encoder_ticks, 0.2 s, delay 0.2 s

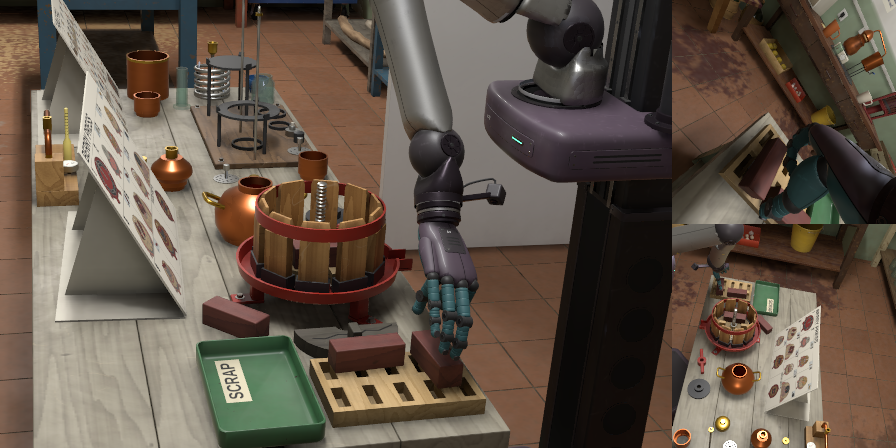R joints 3 62 39 124 0 -15 -93, 330 280 88, 24 0 -97, -17 98 -5, 67, tips 16 -7 124, 20 32 78, 4 118 124, -13 114 119, -30 108 100. Torso joints 772. Base. Camera 832 1543 799, -25 -89 -39, -97 24 6
2081,2759,2491,3454,2052,1876,995,67,16,-7,124,20,32,78,4,118,124,-13,114,119,-30,108,100,772,0,0,2048

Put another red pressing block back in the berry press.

2071,2820,2469,3427,2030,1846,988,67,16,-7,124,20,32,79,4,117,123,-13,114,119,-30,108,100,772,0,0,2048
